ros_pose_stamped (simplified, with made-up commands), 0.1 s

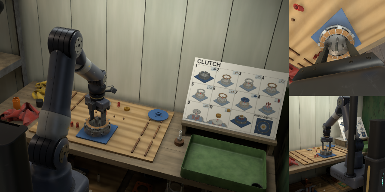R 457 -1 79, 2 0 -100, -35 -94 -1, 59. Base. Camera -720 -532 938, 84 23 -49, 29 -95 6
pose: {position: {x: 0.4572, y: -0.0006, z: 0.0791}, orientation: {x: -0.984, y: 0.178, z: -0.009, w: 0.002}}
gripper: {position: 0.0591}
base: {forward: 0.0000, left: 0.0000, turn_left: 0.000}

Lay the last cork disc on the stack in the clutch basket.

pose: {position: {x: 0.4578, y: -0.0002, z: 0.0707}, orientation: {x: -0.984, y: 0.177, z: -0.009, w: 0.001}}
gripper: {position: 0.0627}
base: {forward: -0.0001, left: 0.0000, turn_left: 0.000}
